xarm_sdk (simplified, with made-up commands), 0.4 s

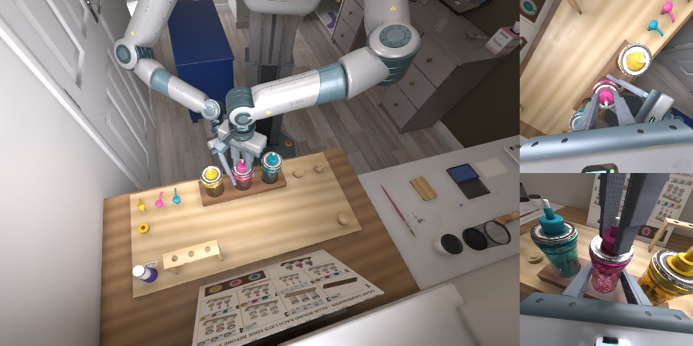R 557 -125 907, 75 40 -53, 47 -88 0, 64. L 557 -125 998, 0 0 -100, -47 -88 0, 33. Base. Camera 961 -114 1656, -49 6 -87, 2 100 5
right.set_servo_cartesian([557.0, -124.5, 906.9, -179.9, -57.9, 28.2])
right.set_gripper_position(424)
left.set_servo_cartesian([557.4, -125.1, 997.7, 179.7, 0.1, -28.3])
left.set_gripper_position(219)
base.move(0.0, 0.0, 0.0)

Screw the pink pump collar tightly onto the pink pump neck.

right.set_servo_cartesian([556.9, -124.6, 906.9, -179.5, -58.1, 28.3])
right.set_gripper_position(357)
left.set_servo_cartesian([556.9, -125.3, 995.4, 179.8, 0.2, -55.2])
left.set_gripper_position(0)
